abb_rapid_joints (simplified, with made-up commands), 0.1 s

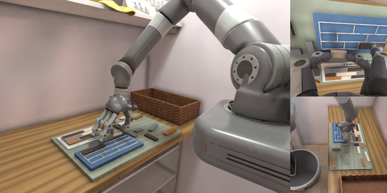R joints 36 49 37 111 -49 39 -68, 563 -25 64, 1 11 -99, 14 98 11, 39, tips 0 -32 159, 30 99 175, 0 30 160, -30 99 174. Torso joints 880. Base. Camera 40 512 441, 55 -79 -27, -81 -59 6
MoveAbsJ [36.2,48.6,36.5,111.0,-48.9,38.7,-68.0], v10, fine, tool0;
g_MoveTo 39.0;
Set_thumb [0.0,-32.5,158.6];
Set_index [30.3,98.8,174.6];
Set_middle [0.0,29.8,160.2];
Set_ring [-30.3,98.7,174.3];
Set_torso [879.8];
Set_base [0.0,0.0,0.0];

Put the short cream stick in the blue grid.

MoveAbsJ [32.5,48.2,36.1,112.8,-49.2,36.5,-62.7], v300, fine, tool0;
g_MoveTo 24.5;
Set_thumb [0.0,-18.5,152.6];
Set_index [30.3,95.4,175.3];
Set_middle [0.0,9.3,151.2];
Set_ring [-30.3,95.3,176.0];
Set_torso [880.8];
Set_base [0.1,0.0,0.0];
